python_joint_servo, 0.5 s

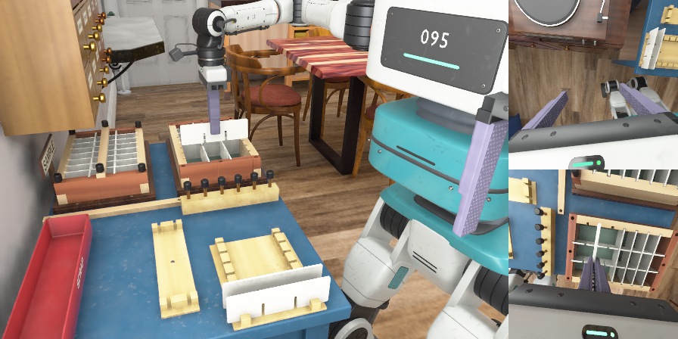R joints 91 103 -93 118 -91 88 28, 296 -486 872, 0 1 -100, -23 -97 -1, 3. L joints 111 69 -82 124 112 -108 59, 330 290 1029, 0 0 -100, 0 -100 0, 128. Torso joints 317. Base. Camera 676 406 1263, -43 -77 -47, -87 49 0
right.servo_j([1.581, 1.791, -1.618, 2.060, -1.583, 1.536, 0.497])
right.gripper.move(0.003)
left.servo_j([1.930, 1.209, -1.434, 2.172, 1.958, -1.879, 1.033])
left.gripper.move(0.128)
torso.move(0.317)
base.move(0.000, 0.000, 0.000)

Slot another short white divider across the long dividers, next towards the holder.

right.servo_j([1.573, 1.833, -1.669, 1.966, -1.608, 1.480, 0.361])
right.gripper.move(0.000)
left.servo_j([1.930, 1.209, -1.435, 2.173, 1.957, -1.878, 1.033])
